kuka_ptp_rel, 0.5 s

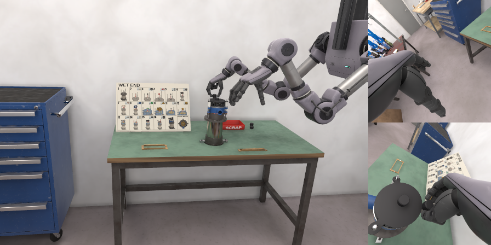R joints 26 19 96 10 -85 13, 588 -407 288, -1 -1 -100, 97 -23 0, 28, tips 15 26 124, 22 68 125, 5 69 125, -11 40 63, -27 39 56. L joints 39 3 105 3 -107 1, 590 285 412, 0 0 -100, -100 0 0, 96, tips 15 12 123, 26 -105 124, 5 -106 125, -16 -106 122, -40 -102 103. Torso joints 518. Base. Camera 900 1314 653, -7 -95 -30, -100 6 4

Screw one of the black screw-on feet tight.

R: PTP_REL {A1 8.68, A2 9.93, A3 -14.10, A4 40.28, A5 -6.42, A6 -51.94}
R: GRIP(20.4)
R: SET_thumb({thumb_x 0.1, thumb_y 5.2, thumb_z 0.0})
R: SET_index({index_x 0.2, index_y -5.2, index_z 0.0})
R: SET_middle({middle_x 0.0, middle_y -5.7, middle_z 0.1})
R: SET_ring({ring_x 0.1, ring_y 0.1, ring_z 1.3})
R: SET_little({little_x 0.2, little_y -0.8, little_z 1.9})
